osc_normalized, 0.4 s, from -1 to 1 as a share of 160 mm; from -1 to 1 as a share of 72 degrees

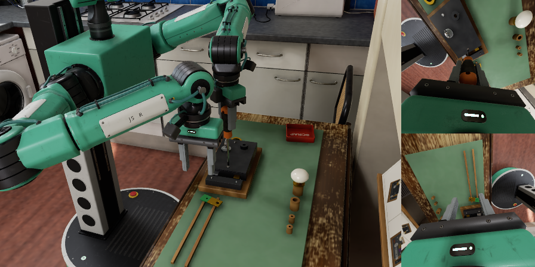R 518 -372 971, 1 0 -100, -100 -3 -1, 50. L 518 -142 962, 1 0 -100, 77 -63 1, 31. Base. Camera 786 -1013 1469, -32 80 -51, 94 35 -5

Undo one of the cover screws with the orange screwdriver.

[0.000, 0.000, 0.000, 0.000, 0.000, 0.000, 0.09, 0.006, -0.001, 0.005, 0.004, 0.000, -0.687, 1.00, 0.000, 0.000, 0.000]
